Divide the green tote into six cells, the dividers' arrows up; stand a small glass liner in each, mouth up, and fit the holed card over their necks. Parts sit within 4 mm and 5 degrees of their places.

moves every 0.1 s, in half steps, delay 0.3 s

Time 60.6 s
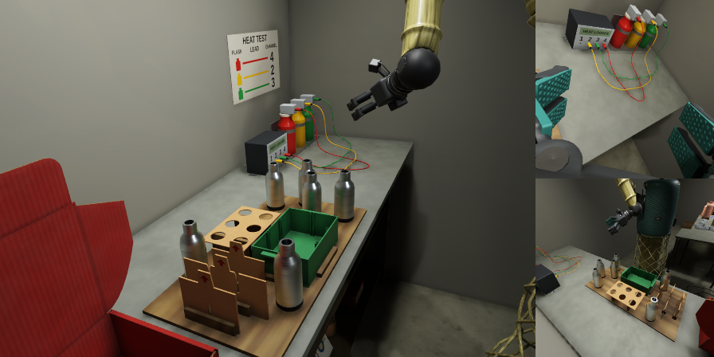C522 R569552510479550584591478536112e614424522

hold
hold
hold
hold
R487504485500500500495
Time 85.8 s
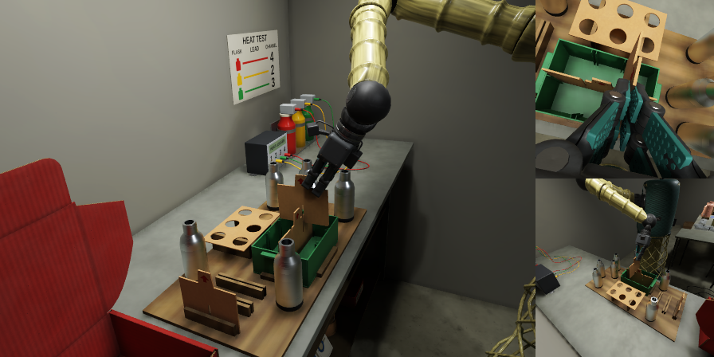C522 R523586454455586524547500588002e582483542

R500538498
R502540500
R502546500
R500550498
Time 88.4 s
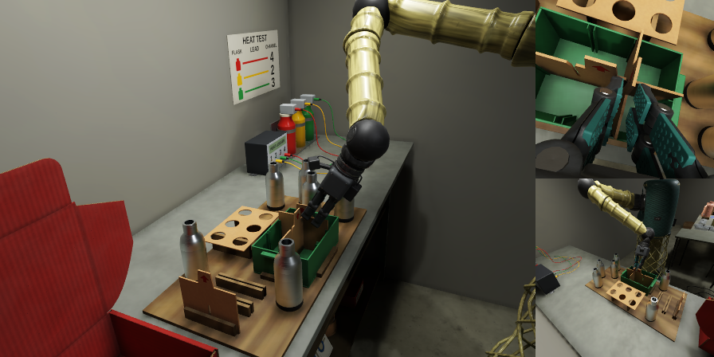C522 R523601453455586523547501588016e578490540

R476470472502500500508
R458484449
R442490425500500500508
R434494417500500502500
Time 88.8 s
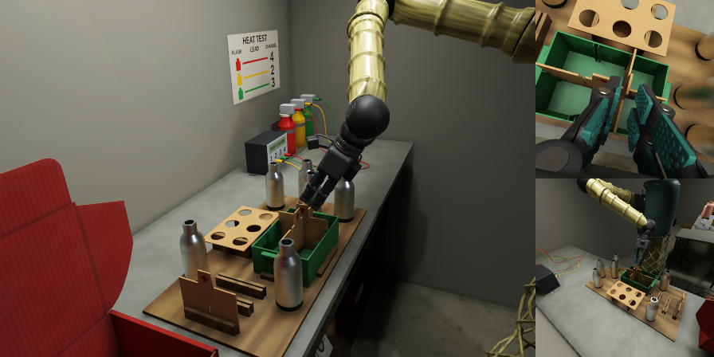C522 R522590451455586523547501588022e578484538

R432496416502500504508
R432496416
R432498416
R433500414500498504500
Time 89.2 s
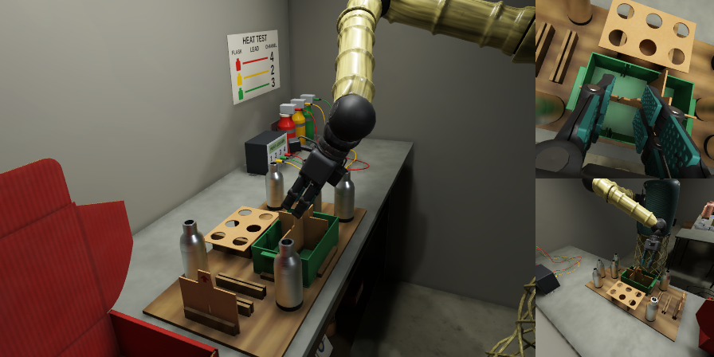C522 R509589436454586524547501588036e568484520

R433500414
R432500416502498504500e469526415
R432500416502498504500
R432504416500500504500
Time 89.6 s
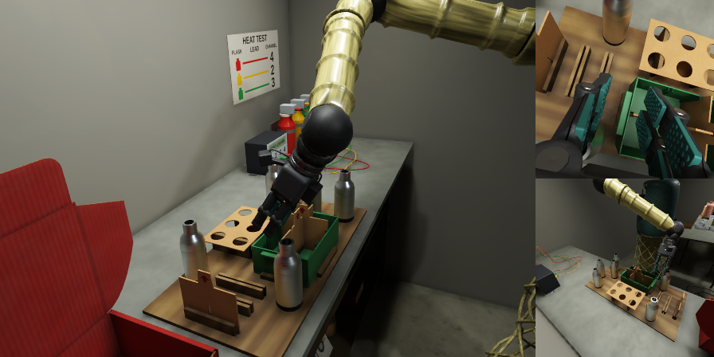C522 R494588417453585524547501588040e560487501

R438508421500500504500
R453512440
R469516463
R483510485
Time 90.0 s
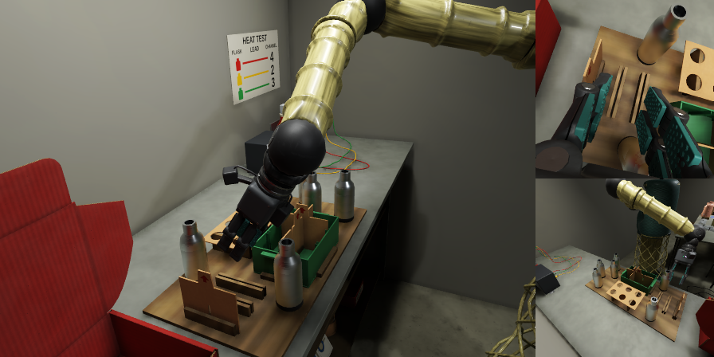C522 R479589399452584525547500588040e554494481

hold
R500500500
hold
R500502500500500502490
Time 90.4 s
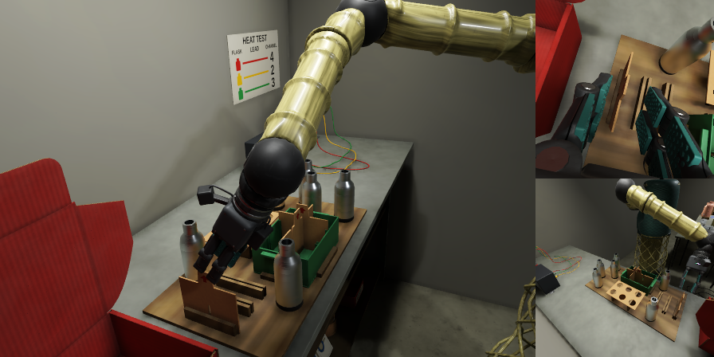C522 R473591392452584525547501588040e553497475

R500514502
R502528502500500500482
R502542500
R500546500
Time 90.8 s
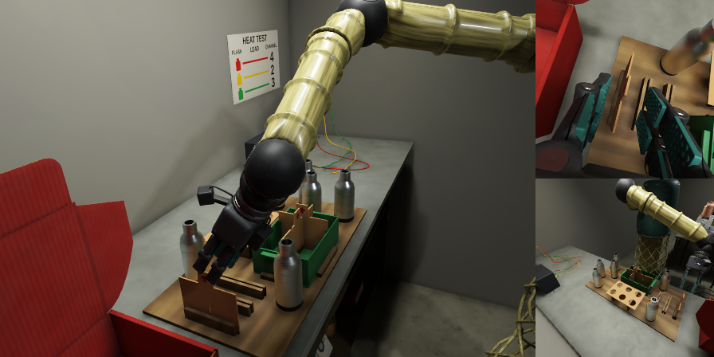C522 R473592392451583525547501588040e553497475

R500542500
R500532500
R500520498
R502510498
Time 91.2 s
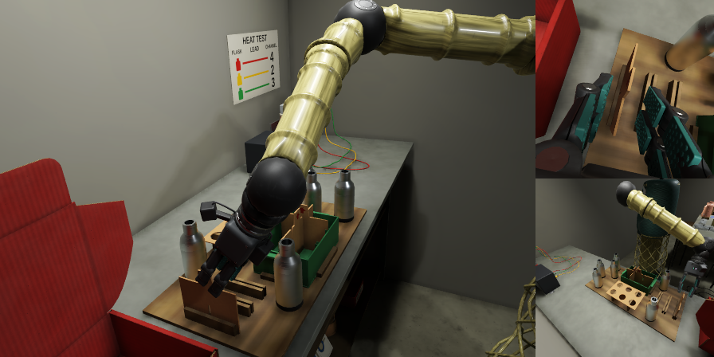C522 R473601392451583525547501588025e552503474

R502504500
hold
R500500500500500500478
hold
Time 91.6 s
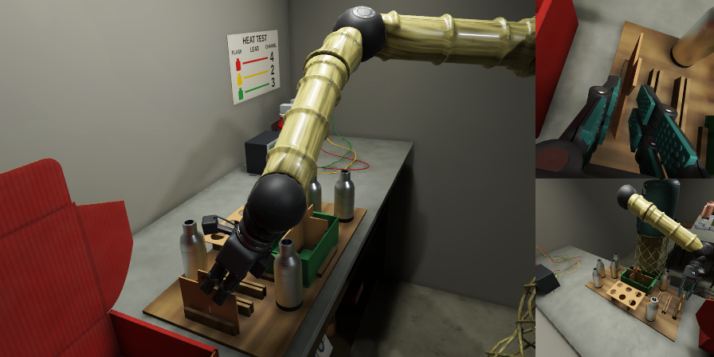C522 R473605392451583525547501588022e551505473

hold
hold
hold
hold
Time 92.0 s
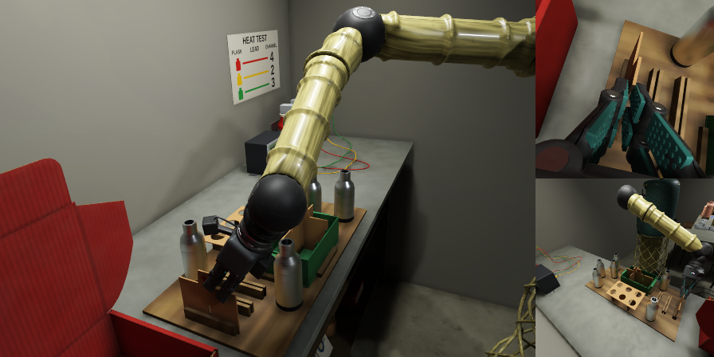C522 R473605392451583525547501588002e551505473

R500482500
R500464500
R504448502
R508440507
R515426517
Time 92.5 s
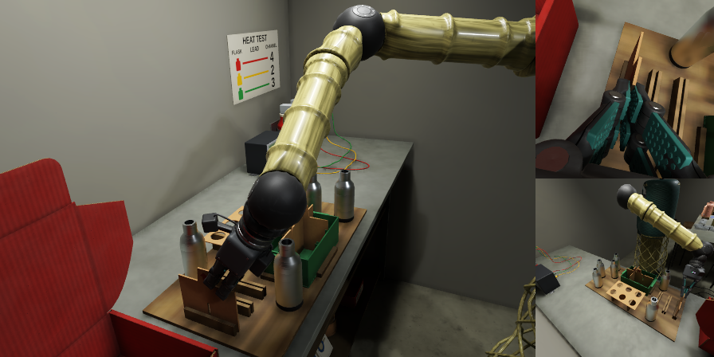C522 R473602392451583525547501588002e552502474

R524414528500500500500
R530412530
R532416533
R533426537
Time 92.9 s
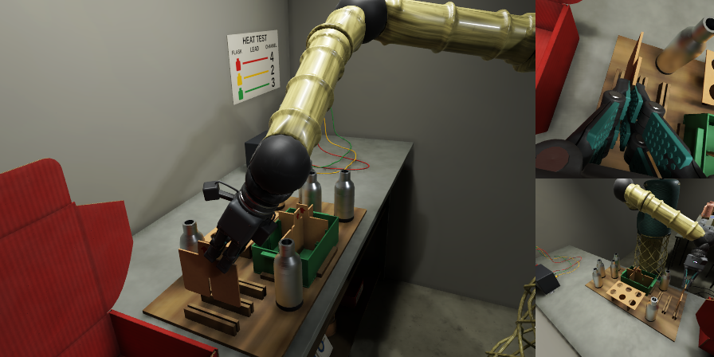C522 R476586395450583525546502589002e554492480

R537438541
R540452547
R546464552
R552478554
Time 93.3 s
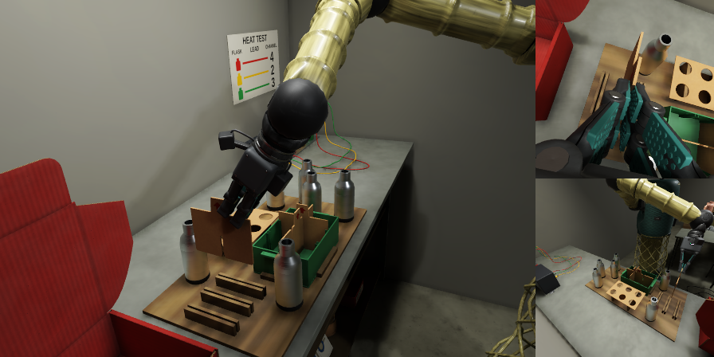C522 R484569403450583524546502589002e560480492

R555492561e527486568
R561504567e528494574
R566512573
R566522573
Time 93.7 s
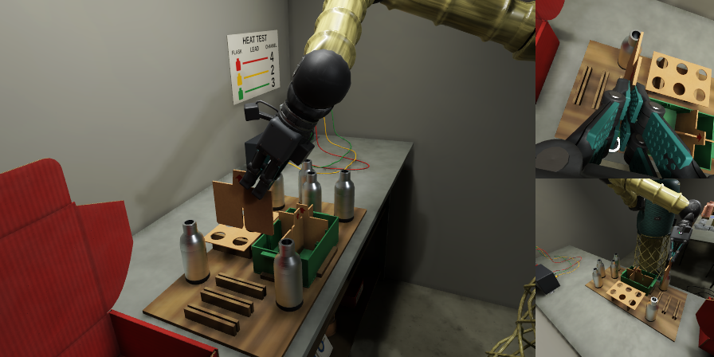C522 R495564415450583524546502589002e566474506

R565532571
R557544563
R548550552
R528546528
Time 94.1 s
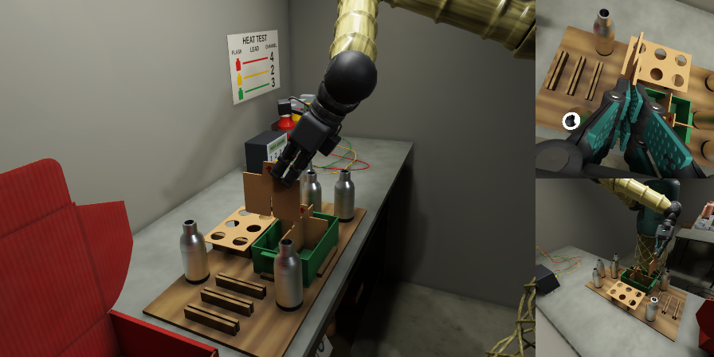C522 R509568431450583524546502589002e573473522

R511538509
R502522500
hold
hold
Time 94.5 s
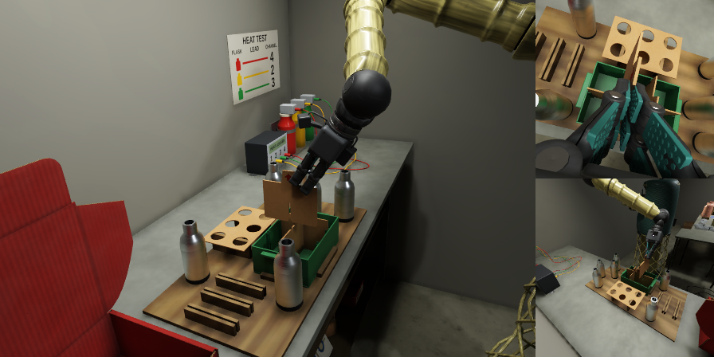C522 R516578438450583525547502588002e575478528

hold
R500514498
R500530498
R500536498
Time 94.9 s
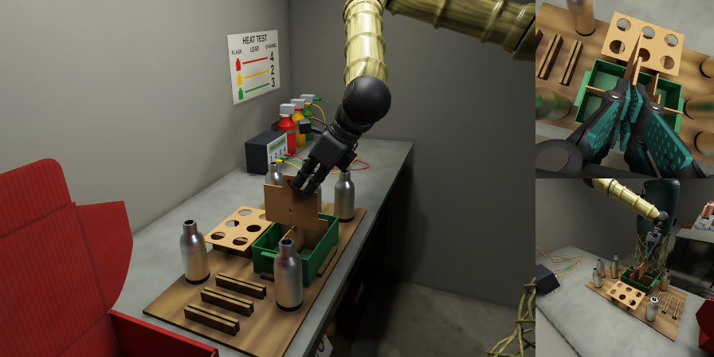C522 R516578439450583525547502588002e574478528

R500532500500502500500
R500526500
R502522500
R502526500
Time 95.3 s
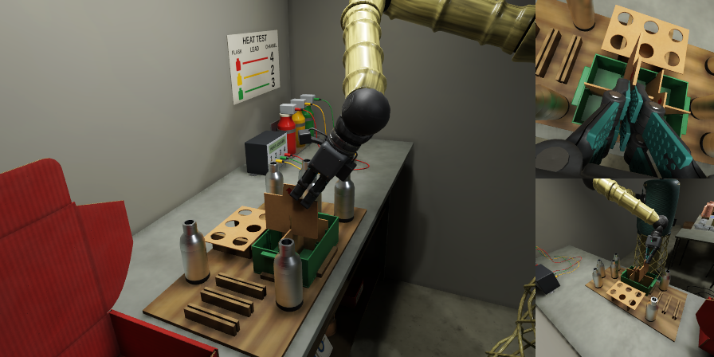C522 R516586438451583525547501588002e572482526

R500532500
R498538500
R500542498e488532495
R502548498
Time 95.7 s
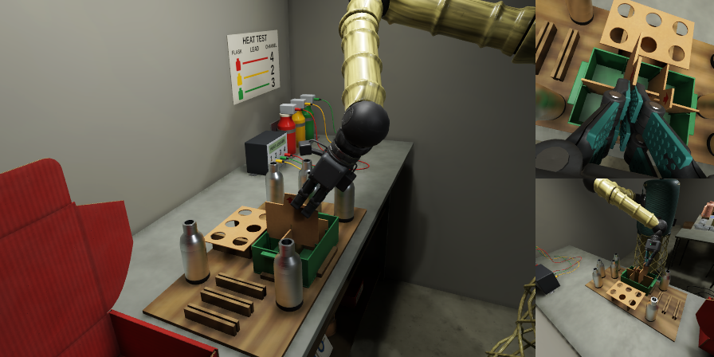C522 R516592438451583525547501588002e570485525

R500548500
R500534500
R500518498
hold
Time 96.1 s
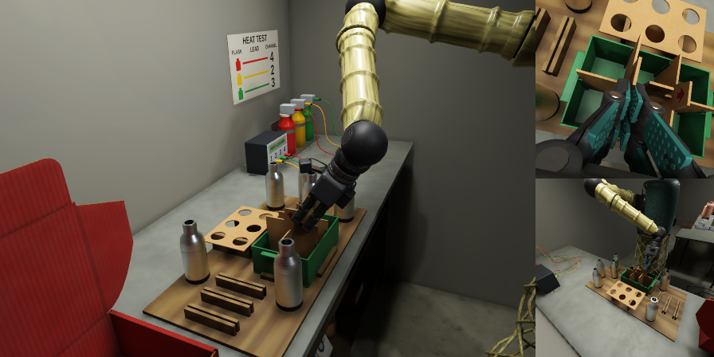C522 R516602438451583525548501588002e568492524

R502502500
hold
hold
R500500500
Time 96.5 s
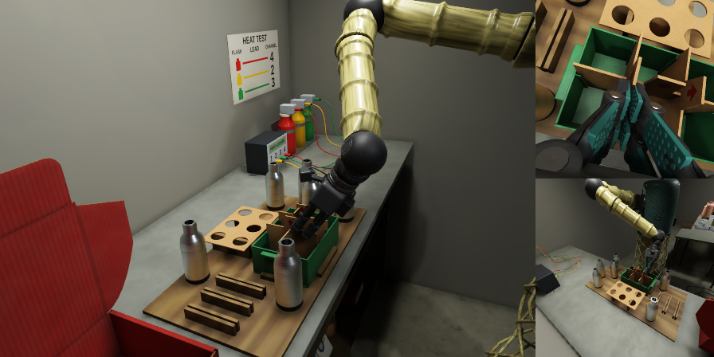C522 R516604438451583525547502588002e567494524

hold
hold
hold
R500500500500500500510
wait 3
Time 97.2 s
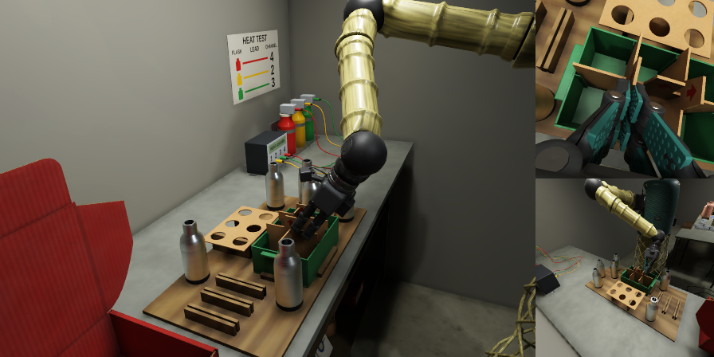C522 R516604438451583525547502588007e567494524

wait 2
R500482498
R500464498
R502446498
R502440500500500500505
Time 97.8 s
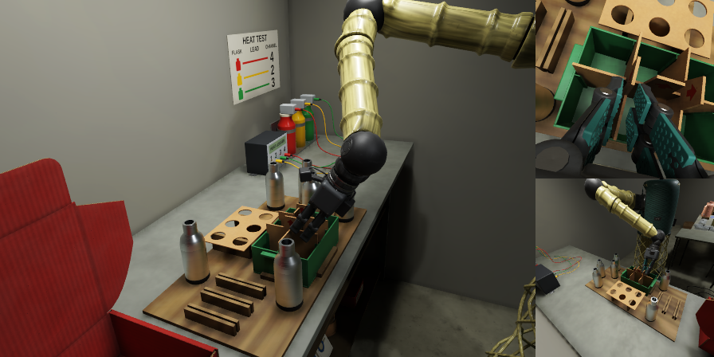C522 R516604438451583525547502588016e567493524

R501450510
R502464524500498498515
R506472549500494498500
R510474573500490498517
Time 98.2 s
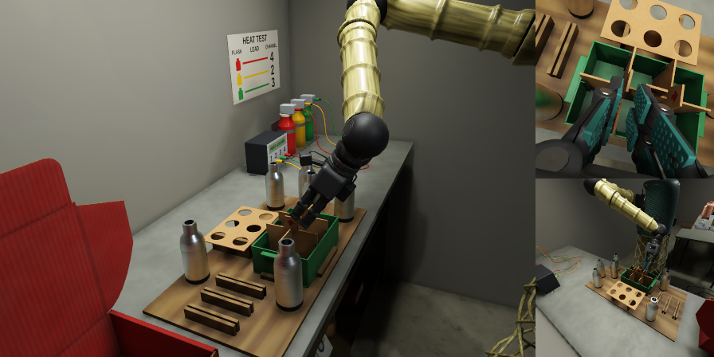C522 R516592439450583525547502588021e571486527

R513476589500486498500
R513478593498484498512
R513482593498484496500
R511484593500482496500
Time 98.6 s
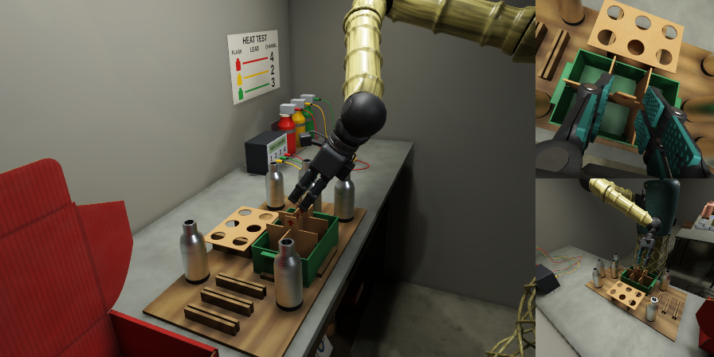C522 R518586451450584522542501591047e582482542

R513484593500482496500e595514592
R513484595498484496500
R513490593498486496500
R511494585500488498500
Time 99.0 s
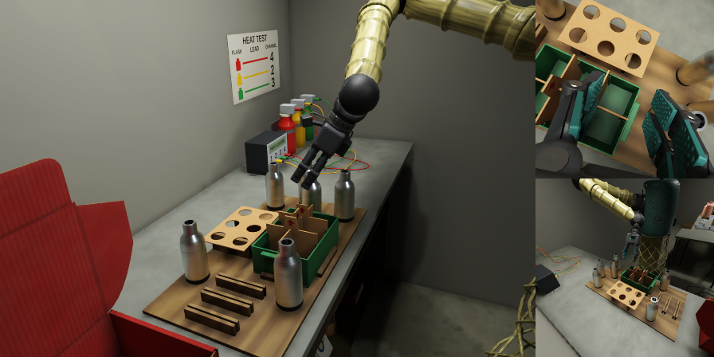C522 R520582472449585515529501596056e602483563

R509502563500492498500
R505508539
R503508516
hold
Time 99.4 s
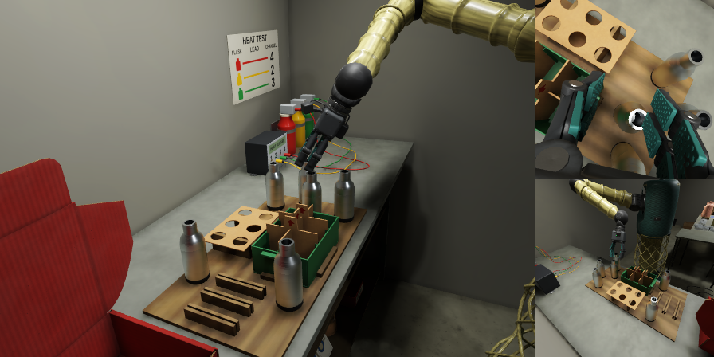C522 R523580492450586509519501598056e621488577

R500498498
hold
R500502500500500500491
R500518500
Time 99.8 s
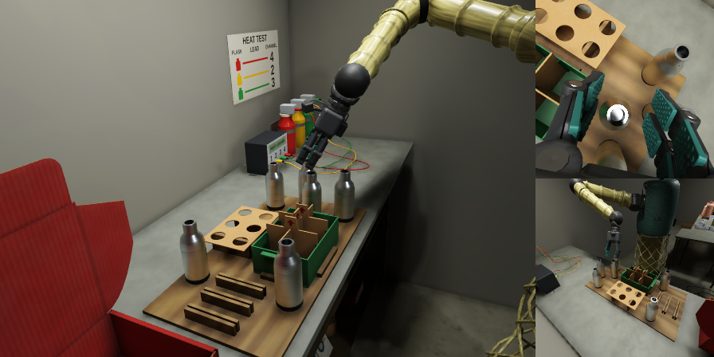C522 R524582496450586508518501598056e623489578

R500536498500500500490
R498546498
R498544498
R502530498
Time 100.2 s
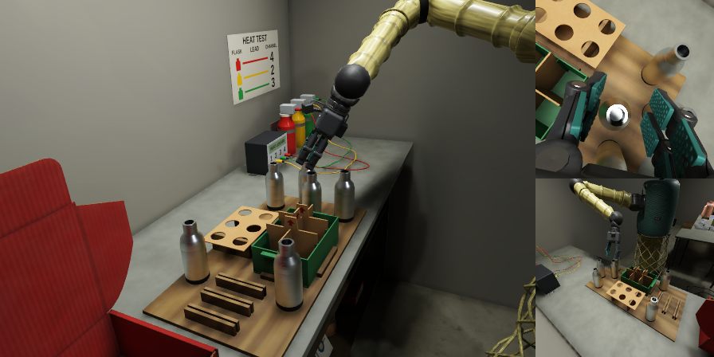C522 R524584496451587508518501598047e621490578

R502516500
hold
hold
R500500498500500500475
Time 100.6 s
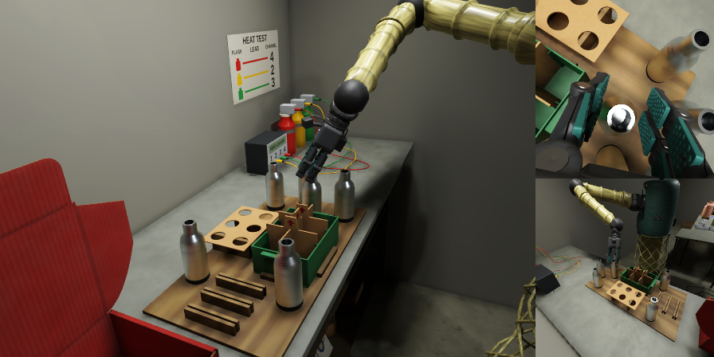C522 R523593496450586508518501598046e619492577

hold
hold
hold
hold
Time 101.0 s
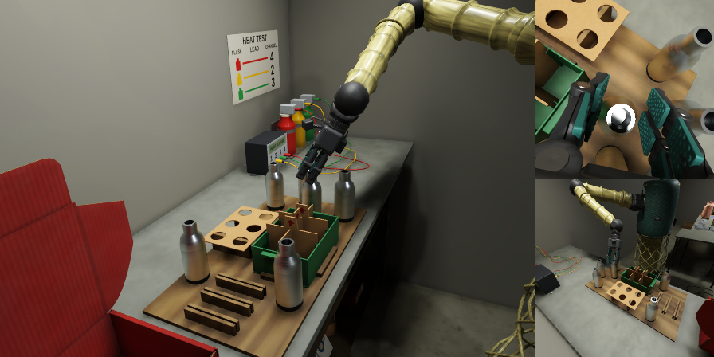C522 R523593496450586508518501598036e619493577

hold
R500478496
R500456494500498500500
R499430484502496500500
R498410472502492500500e510468497
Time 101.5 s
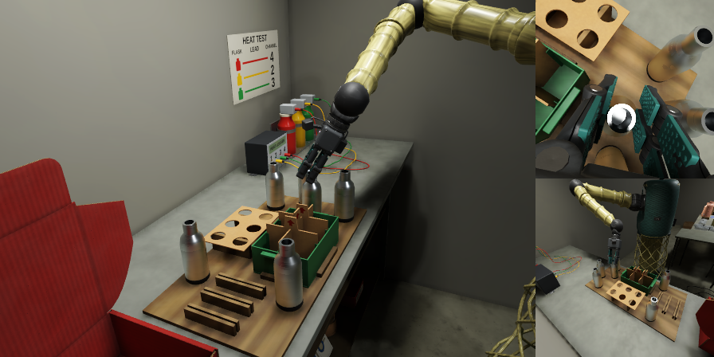C522 R523592496450586508518501598030e619492577

R495404463500488500500e510464495
R495408463500486500500e509460491
R495414458500486500500e503458486
R494422451500488500500e493462481
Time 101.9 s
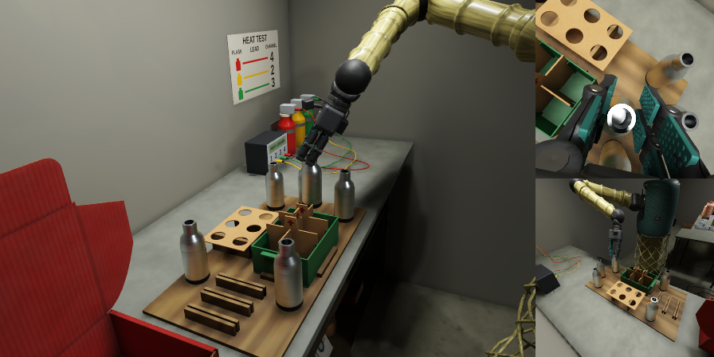C522 R523574491450586506513501599030e622485577

R492440443500488500500
R493458439500488500500
R491474431500488500500
R490488423500488500500
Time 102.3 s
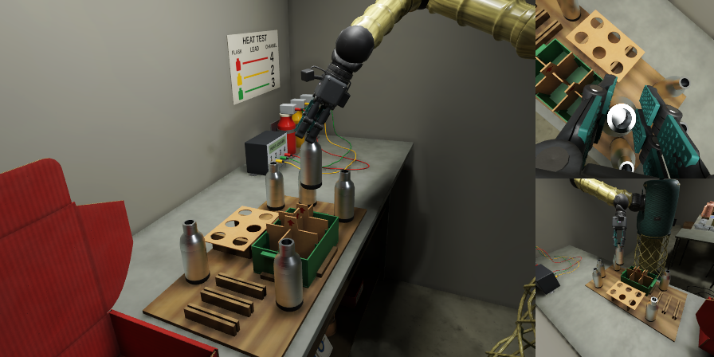C522 R522557480450587501503501600030e620476572

R489498411498488500500
R488500403498486500500
R489504407500488500500
R492510421500492500500
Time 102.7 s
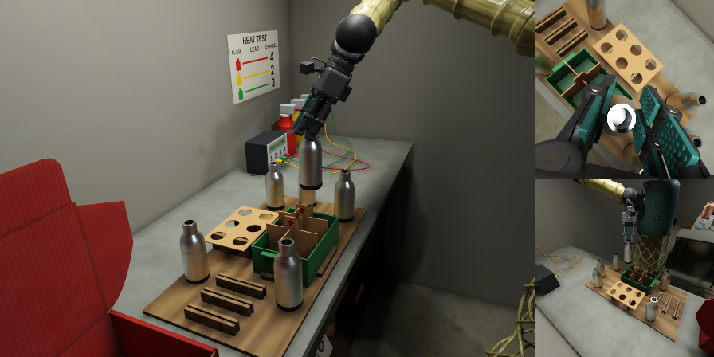C522 R519554463450587496494501600030e610470562

R496518452e462504469
R498524480
R500516496
hold
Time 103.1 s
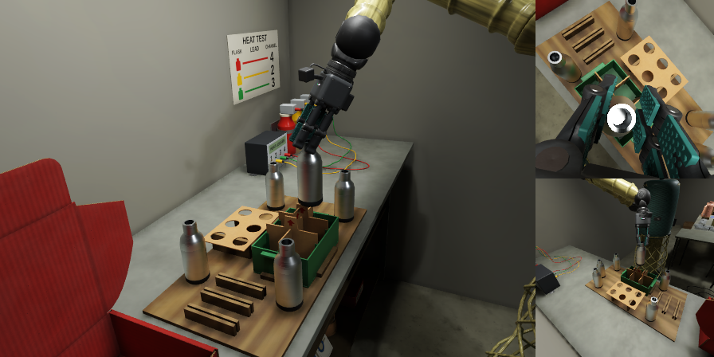C522 R517556446451587493487501599030e598467551

R502500498
hold
R500502498
R498510500
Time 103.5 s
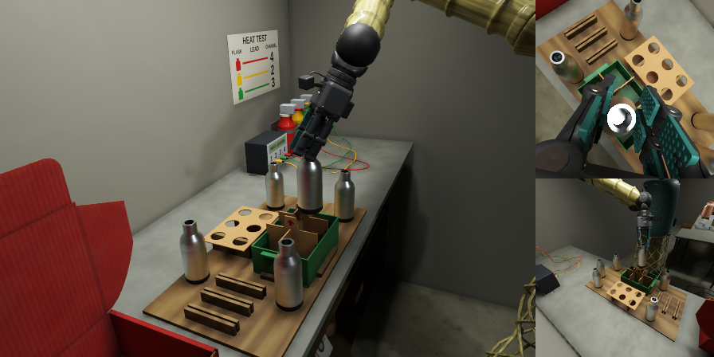C522 R517558446451587492487501599030e597468551

R498520498
R500530496
R500538498
R500540500
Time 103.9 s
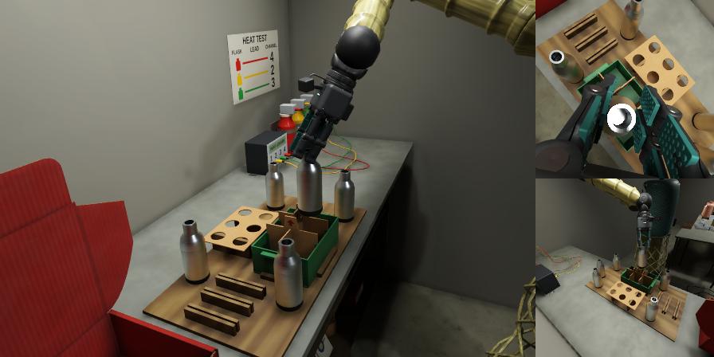C522 R517561446451587493487501599030e596469550

R502540500
R502552500
R500566498
R500574498
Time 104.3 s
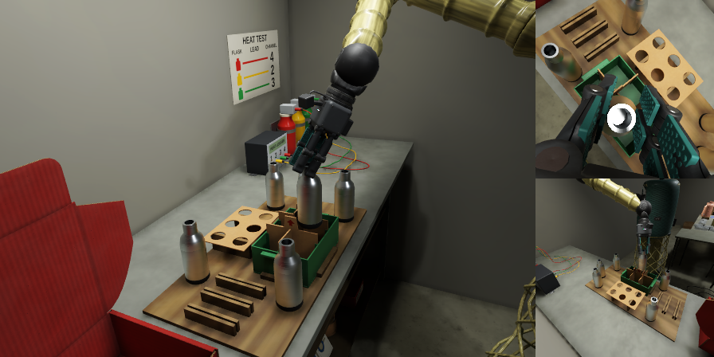C522 R517570445451587493487501599030e593473549

R500572500
R502556500
R502540500
R502524498
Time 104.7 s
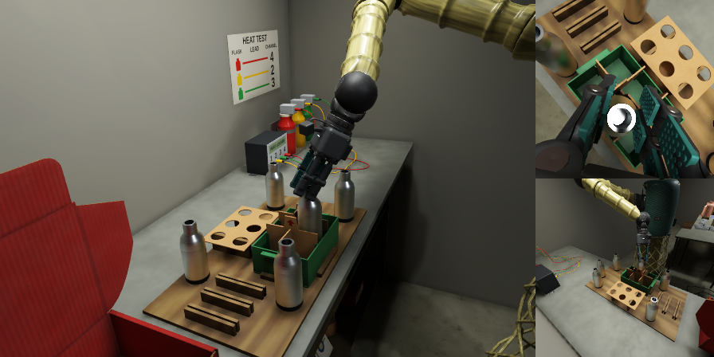C522 R517586445451587493487501599030e587481548

R500512498
R500504500
hold
hold
